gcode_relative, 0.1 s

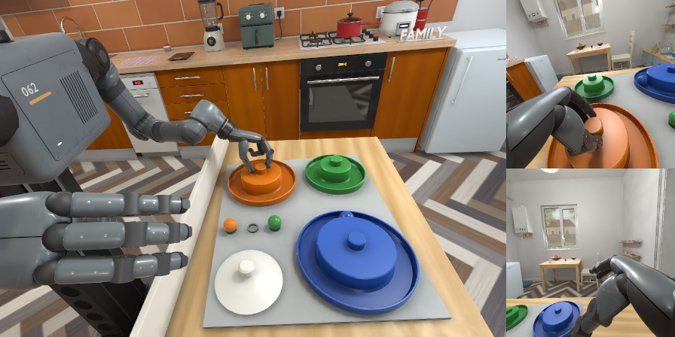R 427 -355 348, 54 54 -64, 84 -37 40, 96, tips 17 -13 122, 29 106 123, 6 107 125, -18 107 121. L 531 107 75, 22 -39 -89, -94 -34 -9, 33, tips 17 -21 123, 26 -69 125, 6 -70 124, -13 -40 66. Camera 564 -531 531, -7 81 -59, 99 1 -10

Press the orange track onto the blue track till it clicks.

T1 G91 G1 X-0.1 Y-0.3 Z0.0
T2 G91 G1 X-0.1 Y0.0 Z0.0 A0.0 B0.0 C0.0 S15.8
T2 M100 (thumb) 0.9 -2.7 -0.9
T2 M100 (index) 0.1 1.1 -0.2
T2 M100 (ring) 0.0 0.0 -1.0
